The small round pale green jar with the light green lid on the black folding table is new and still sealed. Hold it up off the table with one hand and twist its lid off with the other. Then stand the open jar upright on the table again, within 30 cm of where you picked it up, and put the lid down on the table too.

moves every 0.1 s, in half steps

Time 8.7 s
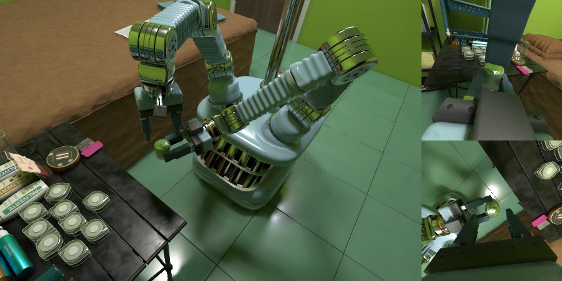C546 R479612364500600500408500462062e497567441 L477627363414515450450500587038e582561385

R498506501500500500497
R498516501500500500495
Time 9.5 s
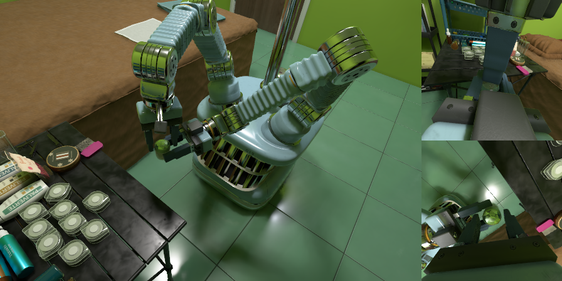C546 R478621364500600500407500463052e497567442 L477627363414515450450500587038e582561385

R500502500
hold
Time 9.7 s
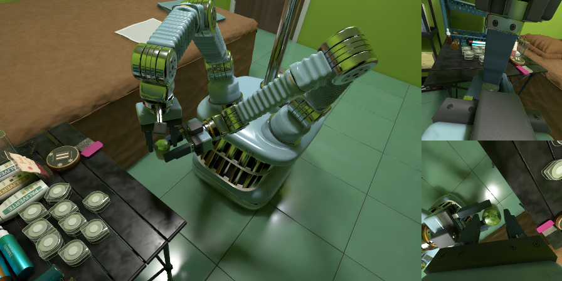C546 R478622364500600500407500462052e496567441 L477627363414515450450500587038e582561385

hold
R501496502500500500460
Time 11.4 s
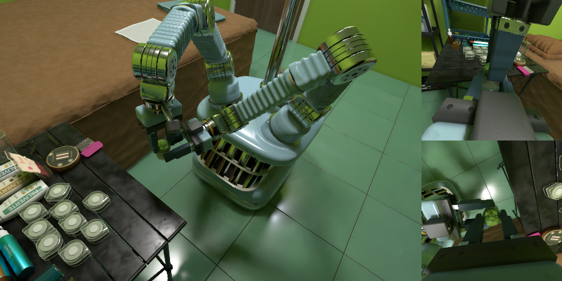C546 R478622363500600500424500435039e495567442 L477627363415515449449500586038e582561385

R501498502500468500500
R501496502500468500500
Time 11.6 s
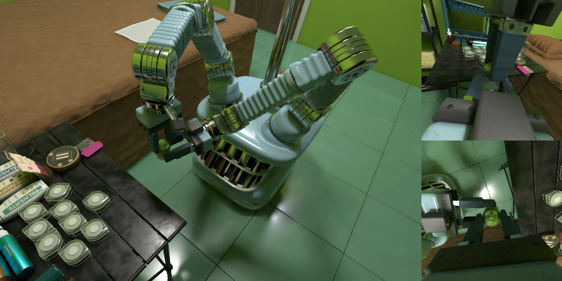C546 R478622363500600500431500427039e495567442 L477627363415515450449500586038e582561385

R499496503500470500500
R499496503500464500500
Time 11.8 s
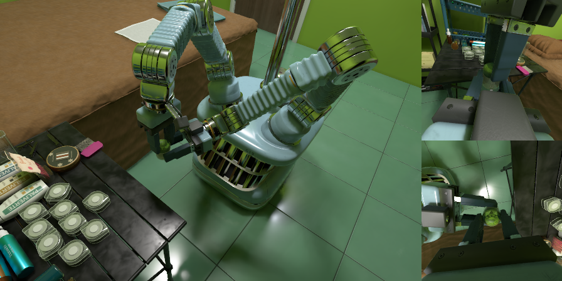C546 R478622364500600500440500420039e494567442 L477627363414515450450500587038e582561385

R501498502502436499500
R501498502502406499500
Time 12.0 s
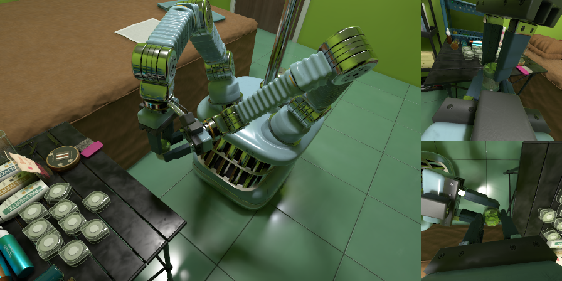C546 R478622363500600500463500407039e493567442 L477627363414515450450500586038e582561385

R501496502502390499500
R501496504502386499500
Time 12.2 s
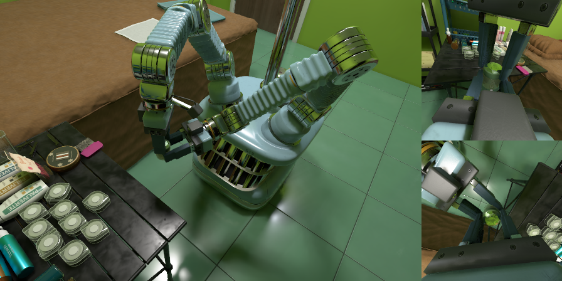C546 R478622363500600500501500400039e492568442 L477627363414515450450499586038e582561385

R501496502502386499500
R502496503503384501500
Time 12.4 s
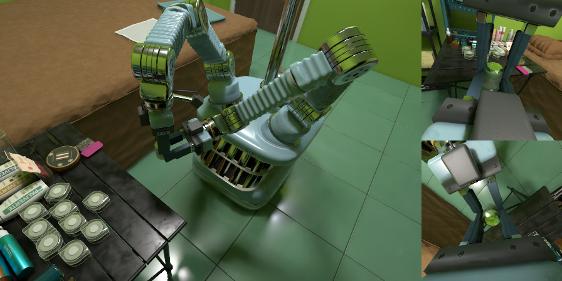C546 R478621363501600500541499409039e490569443 L477627363414515450450499586038e582561385

R501496502503384501500
R501496504503386501500
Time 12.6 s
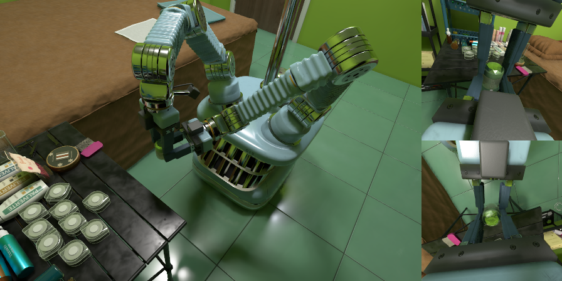C546 R478621363501600500574499433039e489569443 L477627363414514450450499586038e582561385

R499498503503384501500e480516494
R501498504501386502500
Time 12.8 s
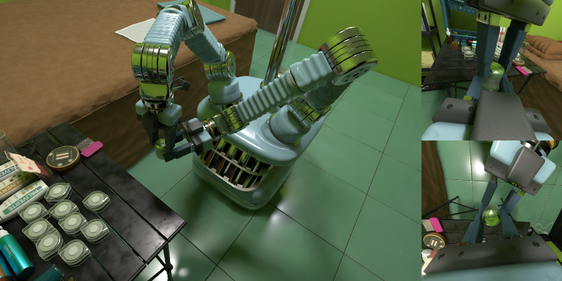C546 R478621363501600500595499468039e486570443 L477627363414514451450499587038e582561385

R499498503501384502500
R501496502501384502500
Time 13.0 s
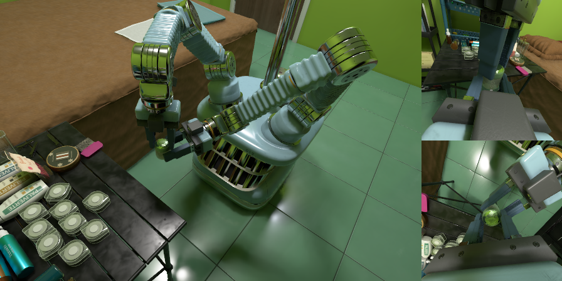C546 R478621364501600500600499508039e484571443 L477627363414514451450499587038e582561385

R501496502502384503500
R499496503502386503500
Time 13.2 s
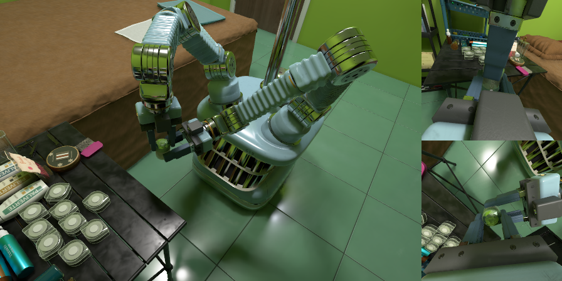C546 R479621364501600501588499547039e483572442 L477627363414513450450499587038e582561385

R499496503499384503500
R499498503498384501500
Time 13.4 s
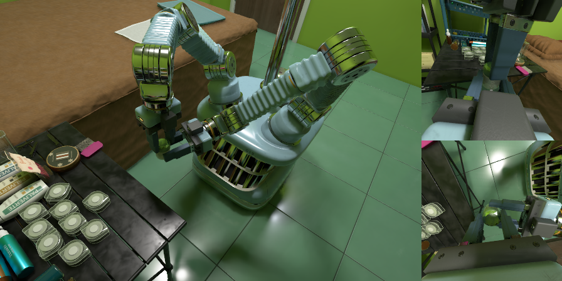C546 R478621364501600501562499578039e482573442 L477627363414514451450500587038e582561385

R501496502498384501500
R501496502501384502500
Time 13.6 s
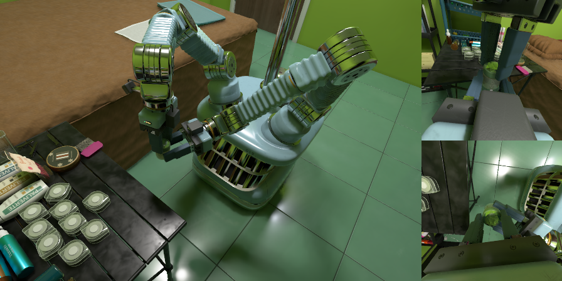C546 R478621364500600501526499596039e481574442 L477627363414514450450500587038e582561385

R500496500499384503500
R501496502500386500500e483516497
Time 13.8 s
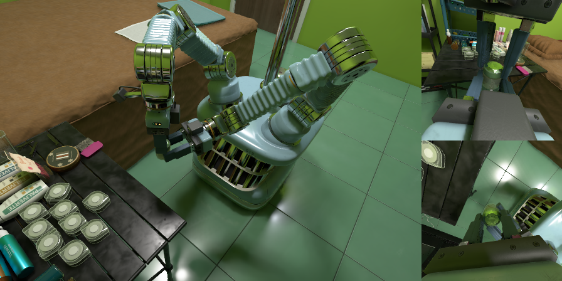C546 R478621364500600501485499599039e480575442 L477627363414514450450500587038e582561385

R499496503500396500500
R501496502500412500500
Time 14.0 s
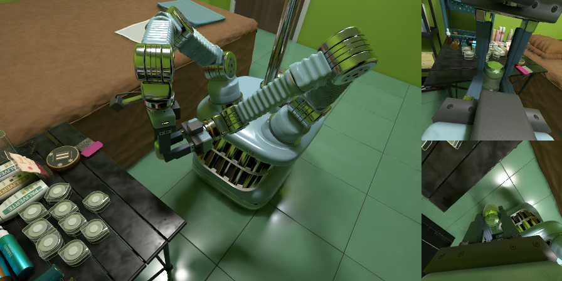C546 R478621364500600501452499588039e478577442 L477627363414514450450500587038e582561385

R501494502500430500500
R501492502500448500500
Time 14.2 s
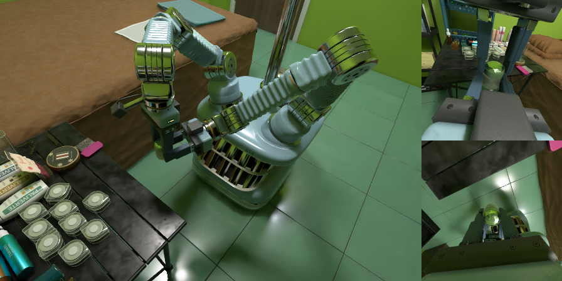C546 R478621364499600501433499575039e477577442 L477627363414515450450500587038e582561385

R501490502500466500500
R500490500500476500500
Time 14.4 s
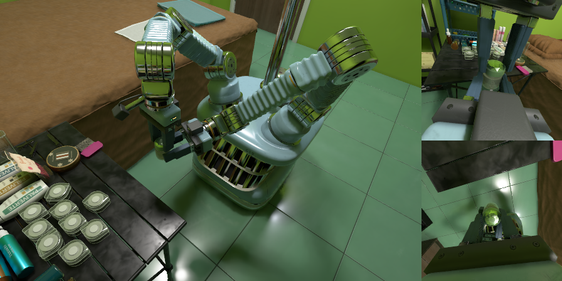C546 R478620364499600501426499567039e477577442 L477627363414515450450500587038e582561385

hold
hold
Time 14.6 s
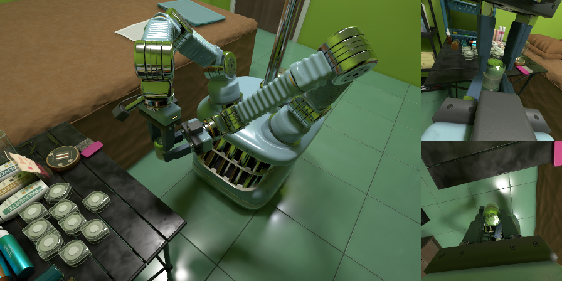C546 R478620364499600501423499564039e477578441 L477627363414515450450500587038e582561385

hold
R501486502500500500508 L499496503500500500508
R498474501 L500496500
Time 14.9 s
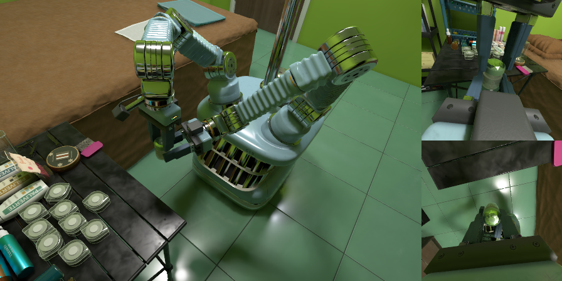C546 R478619364499600501423499564039e478577441 L477627363414515450450500587038e582561385

R487466499500502500500 L500498493
R471470493498506501500 L500502481
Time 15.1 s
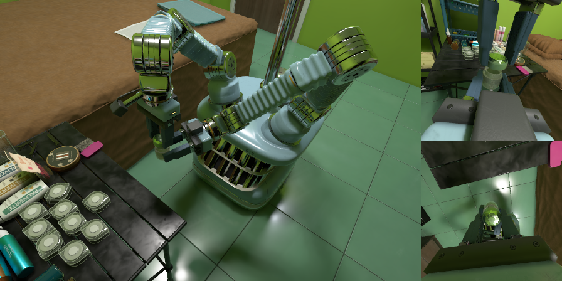C546 R477616363500600501424499565039e479578440 L477627362414515450450500587038e582561385

R458494487498510501508 L495504463
R448518486500512500500 L491508443500500500508
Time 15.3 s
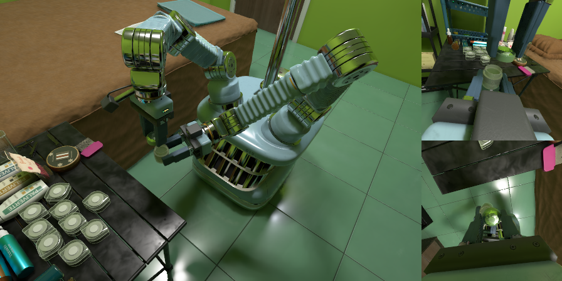C546 R473614362499600500426499567040e480579438 L476628359414515451450500587038e582562383

R445536486500512500500 L492510426
R444540484498510501500 L492514419
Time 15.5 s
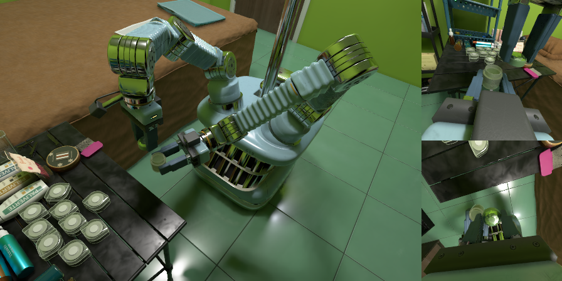C546 R467618360500600501429499570040e479582436 L475630352414515450450500586038e582564380

R447544485498510501500 L491520417
R450544485500510500500 L490526420499500503500
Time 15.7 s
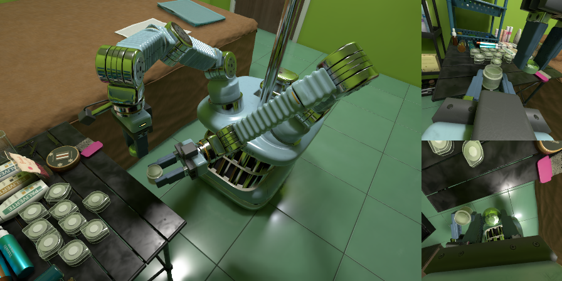C546 R462623359500600500431500573040e477586434 L474632343414515451450500587038e582567377

R452546486500510500500 L492534433e491546453
R455548486500508500500 L495540448
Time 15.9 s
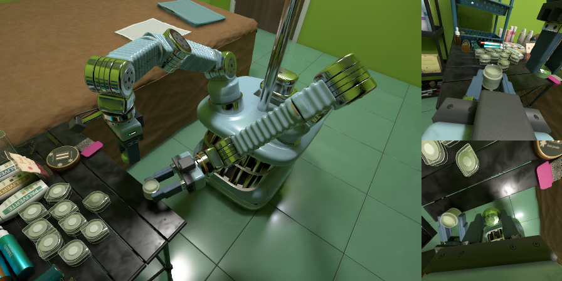C546 R457628357500600500434500575040e477590432 L473635335414514451450499587038e581571372

R456550488 L498532468
R460552490498502501500 L499520484
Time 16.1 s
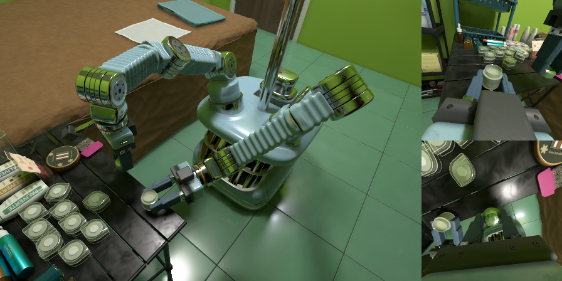C546 R452633356500600500435500576040e477594429 L473640331414514451450500587038e580575369

R468546492 L500512493
R477536494 L501508497
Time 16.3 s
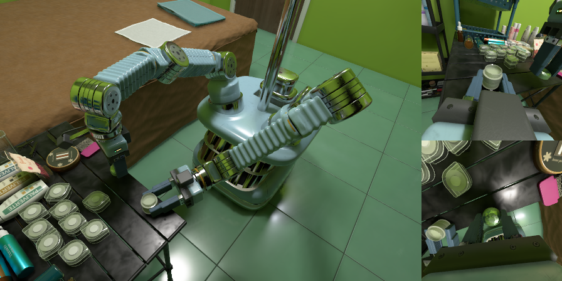C546 R448639355500600500436500577040e475597428 L473641331414514451450500587038e579576368

R486524497 L500504500
R491514501 L499502503
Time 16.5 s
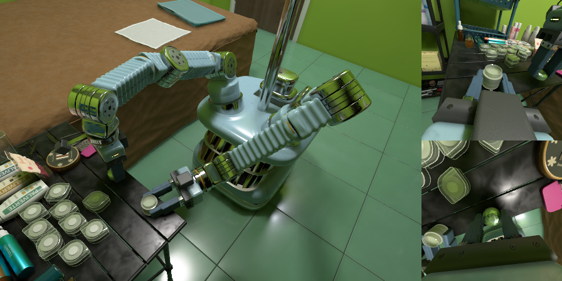C546 R447642354500600500436500577040e475600427 L473642330414514450450499587038e579577368

R496506501
R498504501 L501498502500500500524
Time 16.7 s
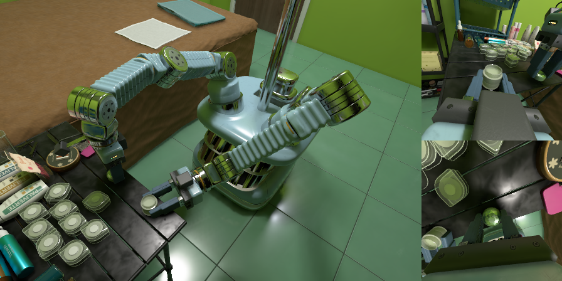C546 R446643354500600500436500577040e475600427 L473642330414513450450500587038e579577367

R501504502
R502504503
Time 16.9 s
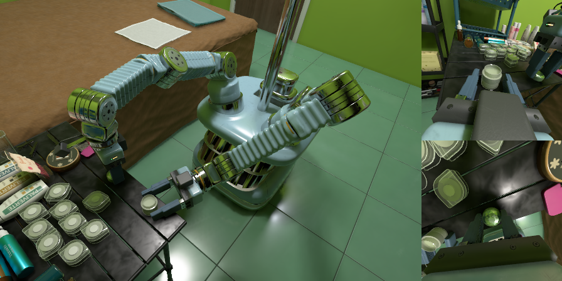C546 R446644354500600500436500577040e474600427 L473642331414513451450500587062e579577367

R501502502
R501500502
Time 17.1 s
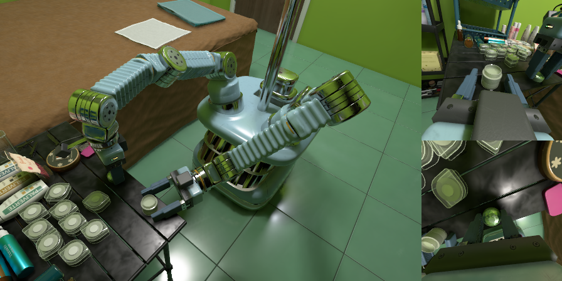C546 R446644354500600500436500577040e474600428 L473642331414513451450500587062e579577367

hold
R501498502500500500518
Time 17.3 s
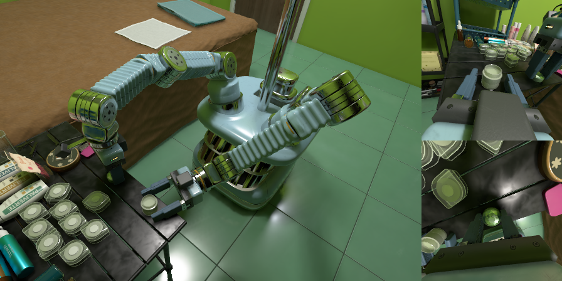C546 R446644354499600500436500577040e474600428 L473642331414513451450500587062e579577367

R501498502
hold
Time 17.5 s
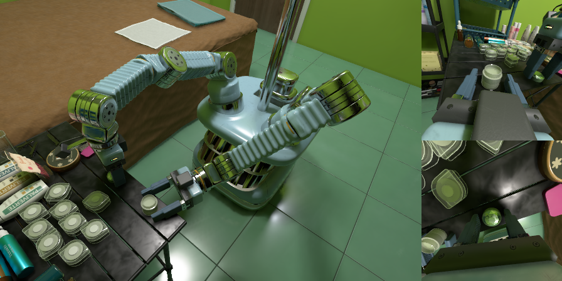C546 R446645354500600500436500577058e474600428 L473642331414513451450500587062e579577367

hold
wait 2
R502484503 L512492507
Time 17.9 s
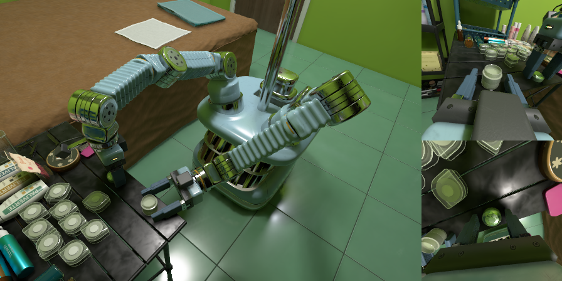C546 R446645354500600500436500577058e474600428 L473642331414513451450500587062e579577367

R504466507 L527486516
R510438522 L551468531
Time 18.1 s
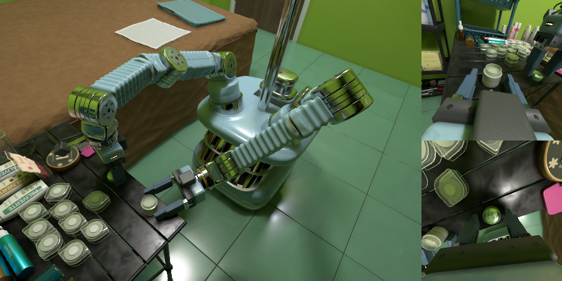C546 R446642354500600500436500577058e475599427 L475642332414514450450499587062e581575368

R513420542 L570454540
R520416566 L579440546
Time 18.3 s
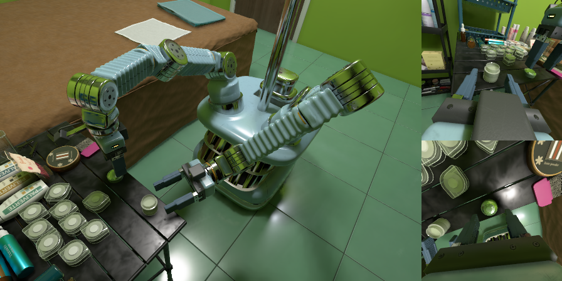C546 R448634358500600500436500577058e474593432 L482637336414514450450499587062e586570372

R523432576e458426592 L572440544
R521452565e470448575 L554450534
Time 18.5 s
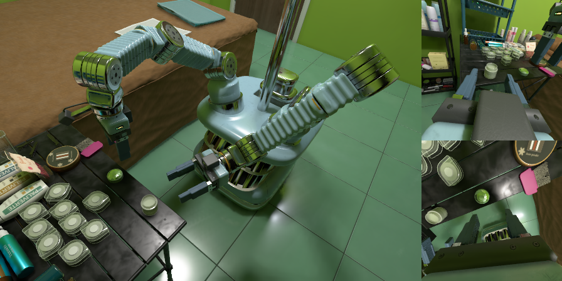C546 R450627365499600500436500577058e469585442 L490632340414514450450499586062e593564378

R513470542 L533466521
R506486520 L517482511
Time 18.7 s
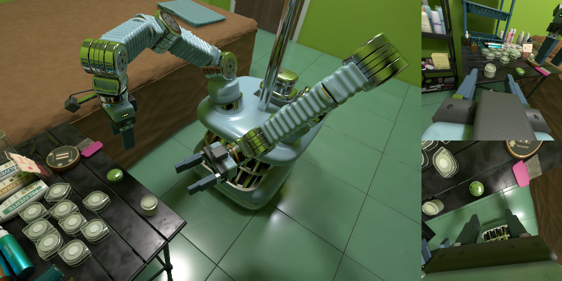C546 R452624370499600500436500577058e468581447 L494628342414514450450499586062e597561382

hold
hold
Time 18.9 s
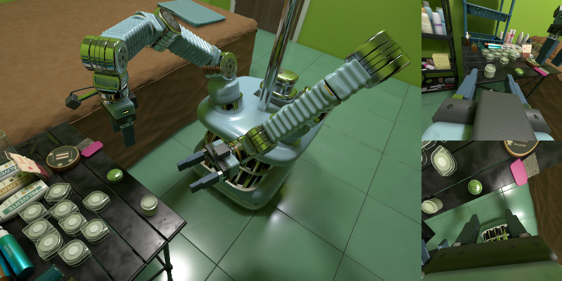C546 R452623371499600500436500577058e468580448 L494627343414514450450499587062e598560383

hold
hold
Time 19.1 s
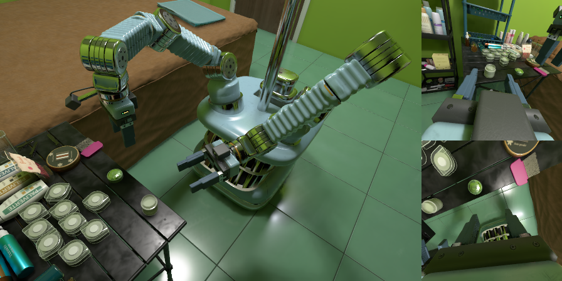C546 R452623371500600500436500577058e468580448 L494627343414514450450499587062e598560382

hold
hold
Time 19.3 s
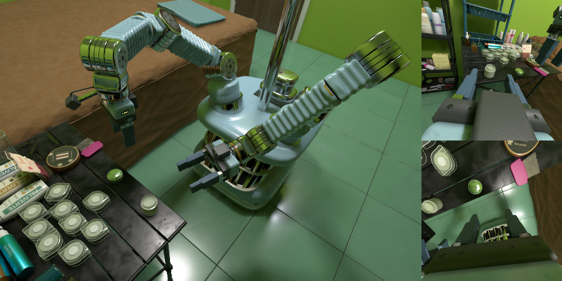C546 R452623371500600500436500577058e468580448 L494627343414514450450499587062e598560382

hold
hold
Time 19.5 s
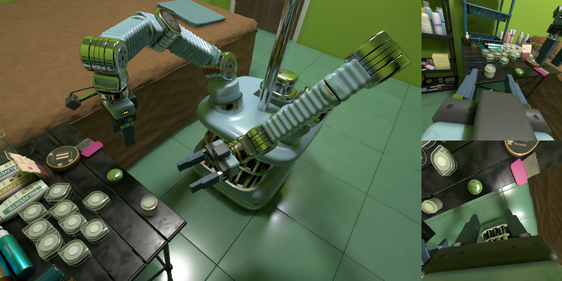C546 R452623371500600500436500577058e468580448 L494627343414514450450499587062e598560382

hold
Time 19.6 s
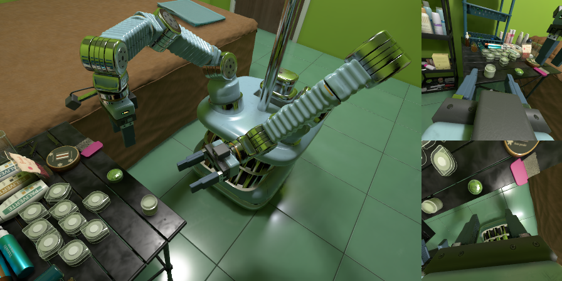C546 R452623371500600500436500577058e468580448 L494627343414514450450499587062e598560382

hold
hold
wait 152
done
